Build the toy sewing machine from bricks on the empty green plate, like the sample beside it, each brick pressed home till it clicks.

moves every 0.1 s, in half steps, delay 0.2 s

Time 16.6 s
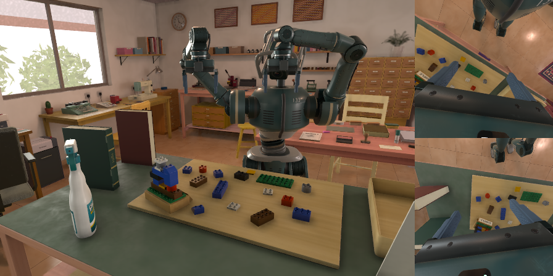C517 R493536524500600501599500489110e479507594 L574536524499600500599501489110e647497535

hold
R500496500 L500496500
R500486500e500486500 L500486500e500486500
R500472500e498470501 L500470500e500468500
R500458500e500458500 L500458500e500458500
R500450500e503456498 L500450500e498458501
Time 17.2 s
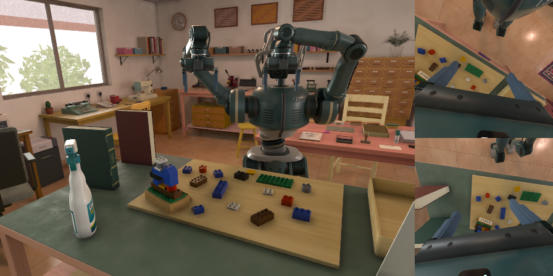C517 R493534524500600501599500489110e480505593 L574533524500600500599501489110e646495535

R500452500e503458498 L500452500e498460501
R500458500e500460500 L500458500e500460500
R500458500e500458500 L500460500e500458500
R500460500e500458500 L500460500e500458500
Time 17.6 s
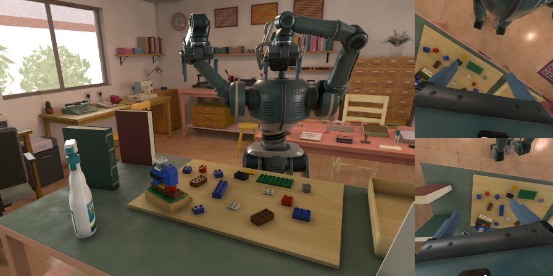C517 R493523524500600501599500489110e480496593 L574523524499600500599501489110e646486535

R500460500e500458500 L500460500e500458500
R500462500e500460500 L500462500e500460500
R500460500e500460500 L500460500e500460500
R500460500e500460500 L500460500e500460500
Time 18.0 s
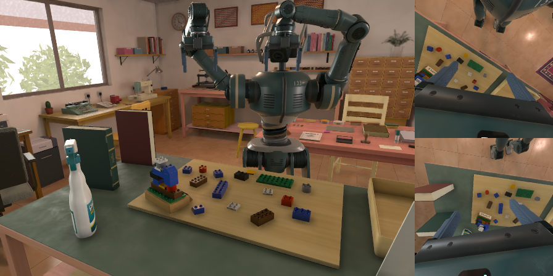C517 R493514524500600501599500489110e480487593 L574514524500600500599500489110e646477535

R500466500e498462501 L500466500e502462499
R500480500e495470503 L500480500e503468498
R500494500
hold
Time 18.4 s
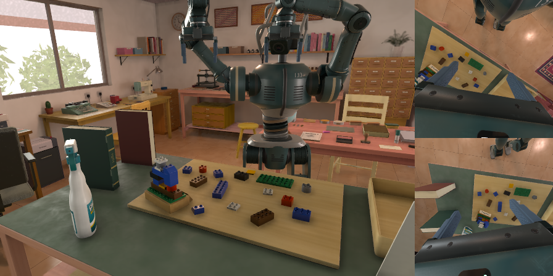C517 R493506524500600501599500489110e480478593 L574506524499600500599501489110e646468535

hold
hold
hold
L500498500 B501500498
B509500488
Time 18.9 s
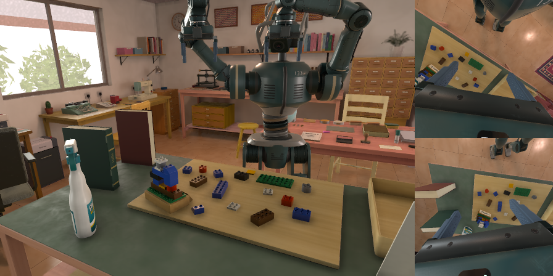C517 R493506524500600501599500489110e480476594 L574506524499600500599501489110e647466535

B521499473
B532498457
B541497444
B547496437
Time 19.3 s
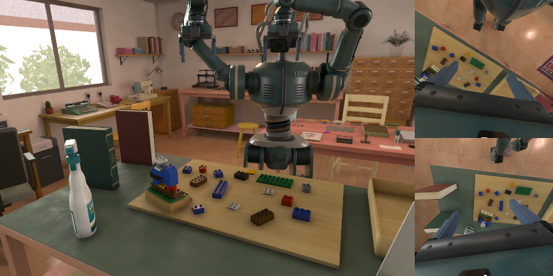C517 R490505525500600500599500485110e479476594 L571505521499600500599501485110e644466529

B548496436
B546497438
B540497446
B531498458
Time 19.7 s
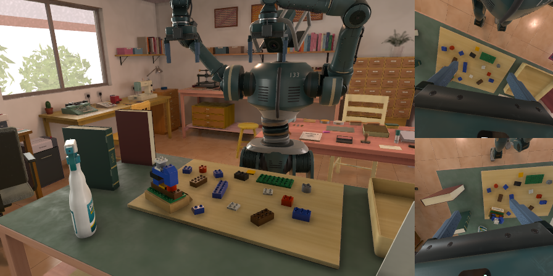C517 R474506525501600501594500467110e477476595 L553505506499600500595501467110e626466501

B520499472
B508500489
hold
hold
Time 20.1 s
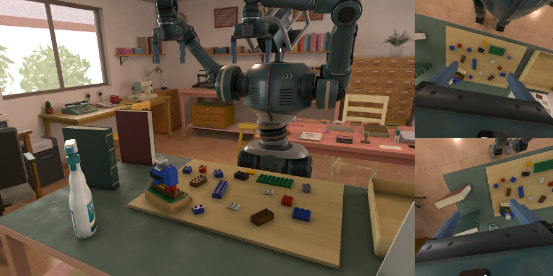C517 R462506526501600501589499454110e475476597 L538506497500600500589500455110e610466483

hold
hold
hold
hold
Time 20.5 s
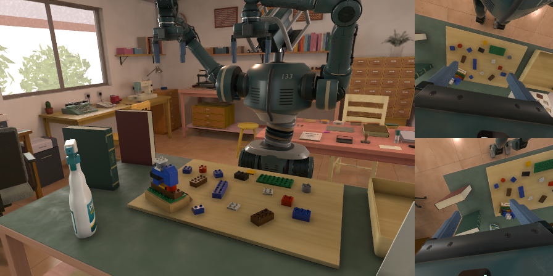C517 R463506527501600500589500454110e475476597 L539505498499600500589501455110e610466483

hold
hold
R498502501
R497502502497500499500
R494504506493500497500
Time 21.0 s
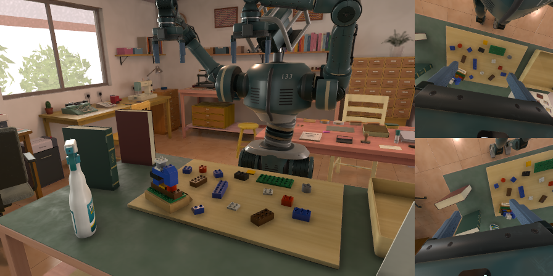C517 R463506527501600501589500454110e475476596 L538505498500600500589501455110e610466482

R494506509492500495500
R491508508492500495500
R491510508490500495500
R491512508487500491500
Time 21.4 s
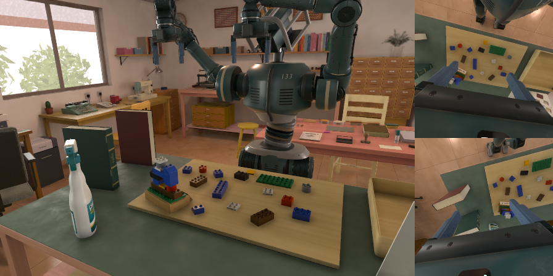C517 R462507528503600496589495454110e473479599 L538505498500600500589501455110e610466482

R490516511486500490500
R491518508485498491500
R492520505482498490500
R494522501482496490500e478552525
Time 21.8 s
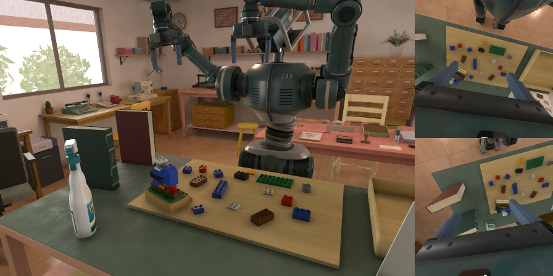C517 R460510530510599486588485455110e469486604 L538505498499600500589501455110e610466482

R496524498479494489500e479556523
R500524493478492488500
R506524487477492486500
R512526481475490487500
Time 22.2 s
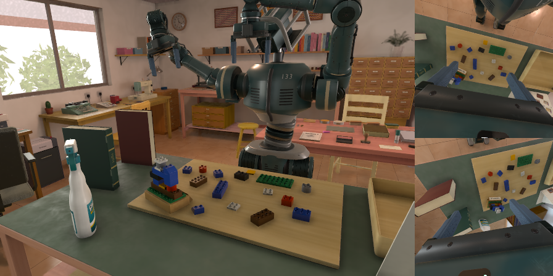C517 R459515530518594471588471462110e464498610 L538505498499600500589501455110e610466482

R519524474474486485500
R526520467474484485500
R532516461474482488500e470576471
R542512455473478486500e471576461
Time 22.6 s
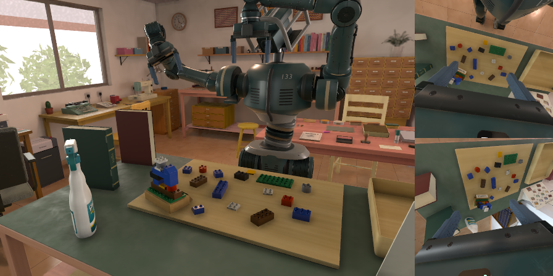C517 R462520525531584456587456477110e457515610 L538505498499600500589501455110e610466482

R552508451475478487500e473572449 Le498498501
R556508450483480487500e474560440
R554506454491482489500e480540442
R547508461499486494500e485518446
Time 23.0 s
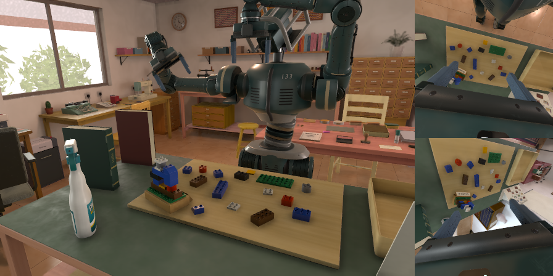C517 R472523515547571447584445500110e451532602 L538505498500600500589500455110e610466482

R541512467507490496500e487504454
R535516473511494495500e491496463
R530518476515496498500e492488465
R527518479517498501500e493482469
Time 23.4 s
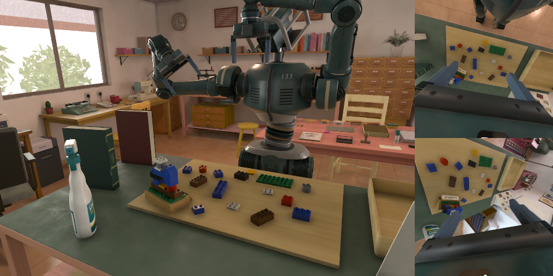C517 R482525507555569453580441508110e447538589 L538505497500600500589500455110e610466483

R523518481517500504500e494476471
R524520482518500505500e497474473 Le500500500
R521520484518500505500e498470475 Le502500499
R519520486517502508500e500468477
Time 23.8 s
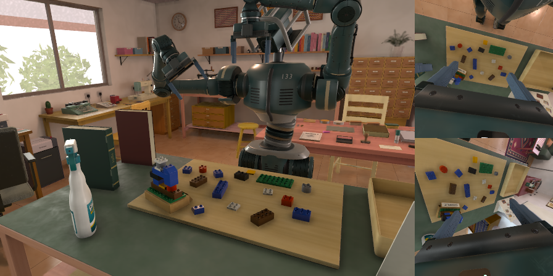C517 R488529502555575464581442501110e445534582 L538505498500600500589500455110e610466483

R515520490518504510500e501468478
R512520493519504512500e502464480
R507518493517506513500e504460483
R504518495517508513500e505456490
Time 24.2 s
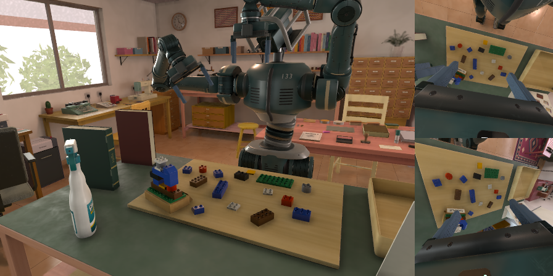C517 R492534499549583474585448492110e445527576 L538505497500600500589500455110e610466482

R499518498516510514500e507458493
R493516500515512517500e508458495
R488516503515512517500e510460496
R486514504514514515500e510462501
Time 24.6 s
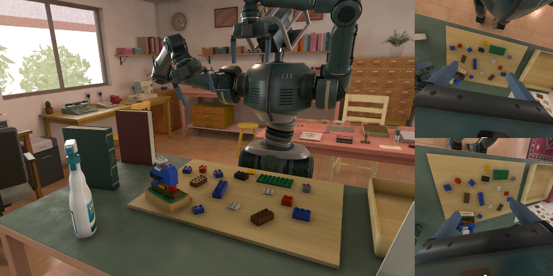C517 R493538499538591483589459480110e446517573 L538505498500600500589500455110e610466482

R483510506514516515500e512460504
R479508508512516516500e513460506
R476508508511514514500e513464509
R476506510510516512500e514464510
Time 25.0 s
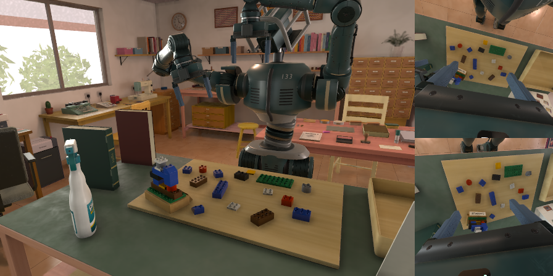C517 R489541500525596490590473466110e449508573 L538505498500600500589500455110e610466483

R474504511509516514500e515466512
R474504511507516512500e513472513
R474502511506516510500e512476511
R475500513506514510500e513476513
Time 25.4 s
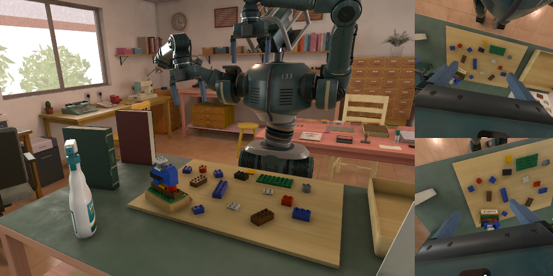C517 R483542502514599494587485454110e452501576 L538505498500600500589500455110e610466482

R477498512505512511500e513478513
R479498511504512510500e512482511
R481498512504512507500e509484511
R483498511503510505500e508486509
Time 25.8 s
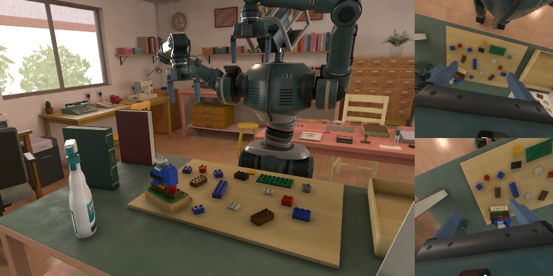C517 R478542505505600497583494444110e455495578 L538505497500600500589501455110e610466482

R485500510503508505500e508488509
R488500507502506503500e507492507
R493498504502504503500e505494504
R495498503501504502500e502496503
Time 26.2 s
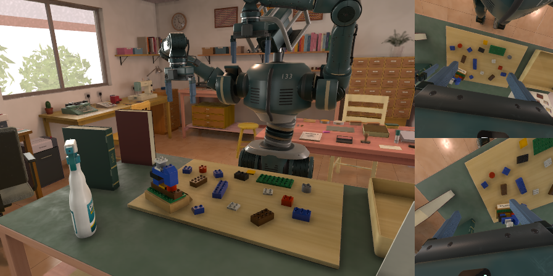C517 R474542507501600500578499438110e457492581 L538505498500600500589501455110e610466482

hold
hold
R501504497500500500460 L499502498500498500460
R505520490500500500460e493508488 L501510490500492500460
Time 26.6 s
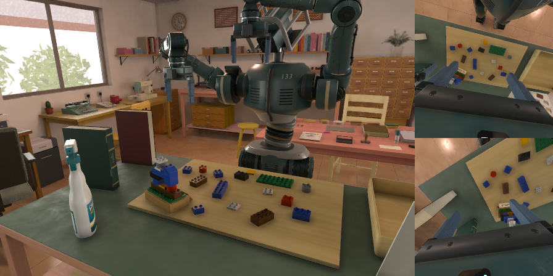C517 R473541508500600500577500436110e457492581 L538505498500600500589500455110e610466483

R512538481501500502460e485520476 L501522483500484500460
R515558472500500500460e479532463 L499532472500476500460
R518574465500500500463e477540456 L499538465500470500460
R522584460e477544448 L500544462500466500500
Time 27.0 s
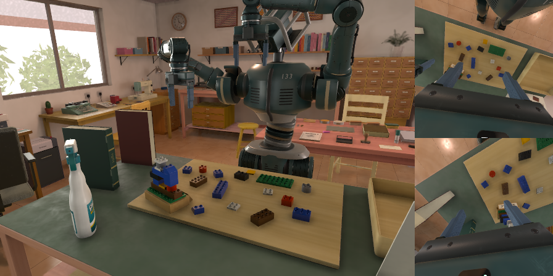C517 R475547505500600500577500436082e456494578 L538509495500600500593500463086e611466482

R523586457 L499546461500464500500
R525586456 L501546460500462500500
R523586457498500501500 L501546460500462500500
R523588457 L501546460500462500500
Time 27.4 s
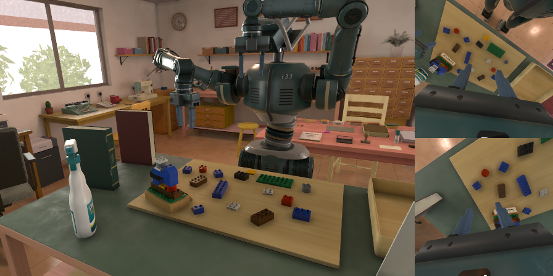C517 R480566496500600501577501436050e452502567 L538519486500600500599500489051e612468479

R523588457e508518434 L499546461500464500500e501504494
R523588457e512520433 L499546461498464501500
R522586460 L502546461498464501500
R519580467e506546446 L502546461500464500500
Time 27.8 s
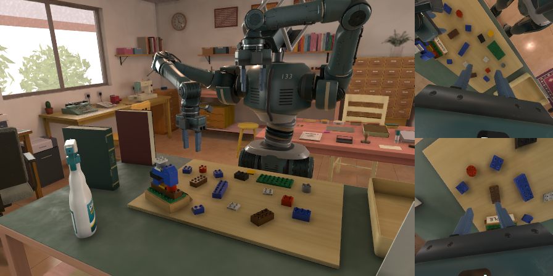C517 R485586487500600501577501436050e453506552 L538529477500600500598500517050e613469476

R514568473e502550461 L499546461500464500500
R507552481 L499546461500464500500
R504538491 L500546462500462500500
R502520496 L500546462500462500500
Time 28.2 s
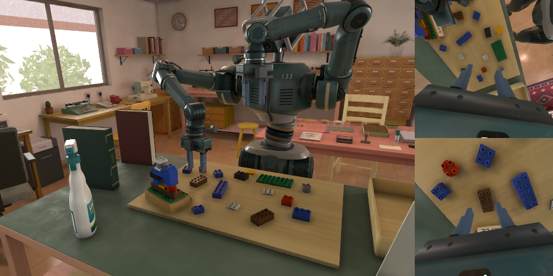C517 R489603480500600500577500436050e454514539 L538539468500600500590500545050e612471474

R502508499 L499546461498464501500
L499546461498464501500e489520479
L499546461499464498500e490526473
L501546460500464500500e493534467
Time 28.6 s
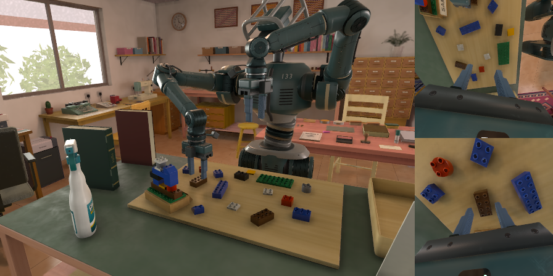C517 R490607479500600500577500436050e455518537 L538550460500600500573500568050e609474471

L499546461500464500500e500540462
L499546461500464500500e498540463
L499546461500464500500e497538469
L500546462498464501500e496538472
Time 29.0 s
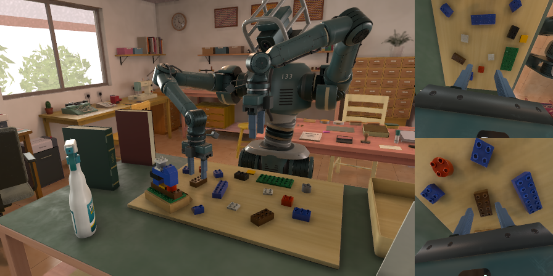C517 R490607479500600500577500436050e455518537 L538560451500600500551500586050e608481464

L499546461498462501500e496540472
L499546461500464500500e496542474
L499546461500464500500e496544474
L500544462500464500500e497544476
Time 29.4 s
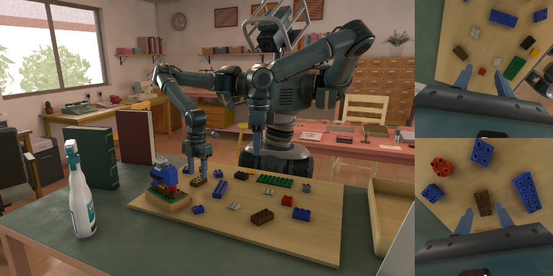C517 R490607479500600500577500436050e455518537 L538571442500600500524500597050e607490457

L500546462500464500500e493540481
L499546461498464501500e494542483
L499546461498462501500e492542484
L500546462500464500500e493542485
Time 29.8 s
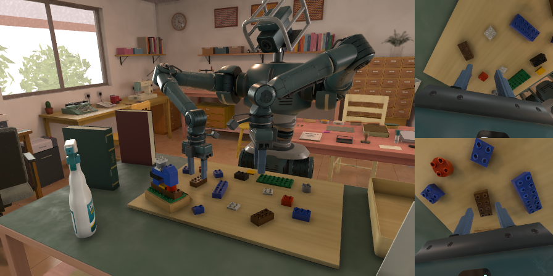C517 R490607479500600500577500436050e455518537 L538581433500600500496500600050e605500452

L500546462500464500500e493546485
L498550463500464500500e491546489
L499550465500464500500
L500544469498468501500
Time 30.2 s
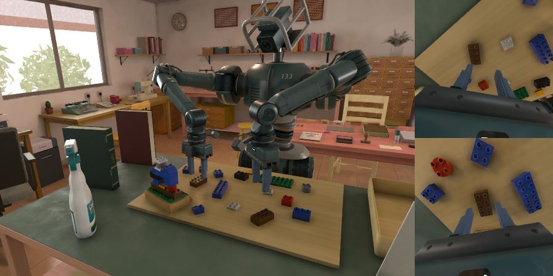C517 R490607479500600500577500436050e455518537 L537592424500600500467500595050e604510449

L500540477498472501500e490534495
L499532487500480500500e497534495
L499524491500486500500e498524497
L500514496e499512498
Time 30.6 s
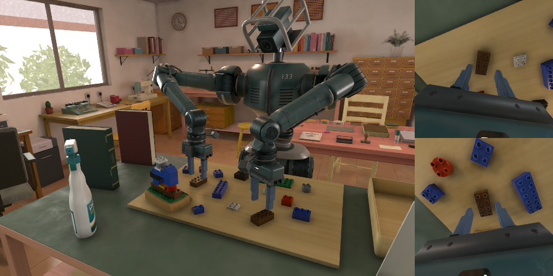C517 R490607479500600500577500436050e455518537 L537602418500600500446500584050e601518447

L500506500
L500502500
hold
hold
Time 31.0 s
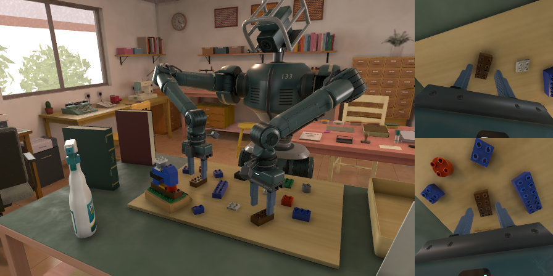C517 R490607479500600500577500436050e455518537 L537604418500600500443500582050e601522447

hold
R501516502
R504530502
R504528502
R500518500
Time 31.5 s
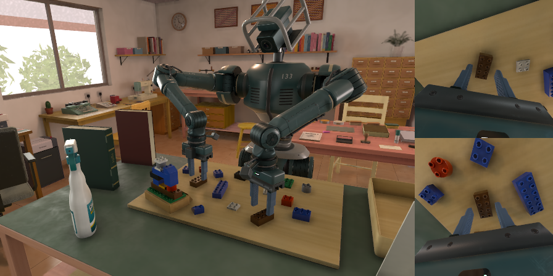C517 R490609479500600500577500436050e455518537 L537604418500600500443500582050e601522447

hold
R500502500
hold
hold
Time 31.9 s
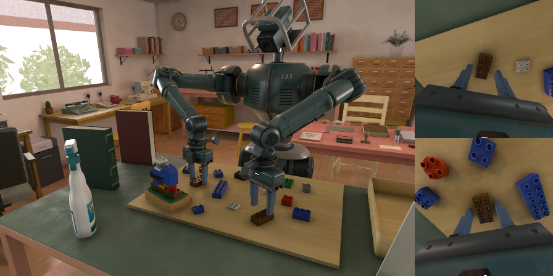C517 R490612479500600500577500436050e455521535 L537604418500600500443500582050e601522447

R500500500500500500460
R500500500500500500460
R500500500500500500460
R500500500500500500464
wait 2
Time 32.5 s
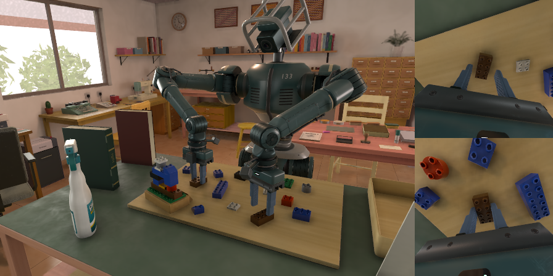C517 R490612479500600500577500436031e455521535 L537604418500600500443500582050e601522447

R500490500500502500500
R501474502500504500500
R513464501500512500500
R532468501500522500500
